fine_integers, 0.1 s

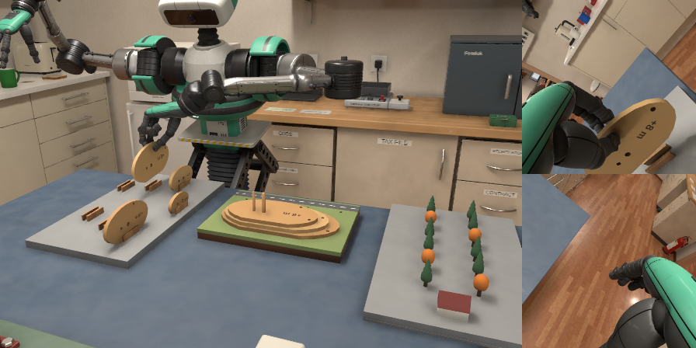R 431 -392 323, 0 -1 -100, 100 0 0, 96, tips 15 -12 123, 21 106 124, 4 106 125, -13 107 122, -28 104 102. L 450 31 126, 25 -29 -92, 8 96 -28, 3, tips 17 -47 122, 21 -65 126, 3 -65 126, -10 -40 66, -21 -39 60. Base. Camera 1371 673 453, -87 -34 -35, -36 93 -2
43104,-39189,32344,22164,22183,-26,9600,1496,-1204,12306,2111,10565,12424,395,10633,12532,-1254,10668,12163,-2812,10436,10222,45042,3146,12584,611,28505,-4199,273,1703,-4730,12178,2132,-6524,12645,306,-6482,12640,-1001,-3992,6638,-2137,-3892,5982,0,0,0

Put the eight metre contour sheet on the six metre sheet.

43098,-39174,32345,22163,22182,-26,9600,1492,-1200,12307,2112,10562,12425,393,10631,12533,-1256,10666,12164,-2813,10435,10223,45406,4815,15894,1590,28086,-3369,0,1661,-5875,11665,2094,-5798,12455,345,-6008,12488,-1007,-3997,6591,-2062,-3894,5990,2,-7,0
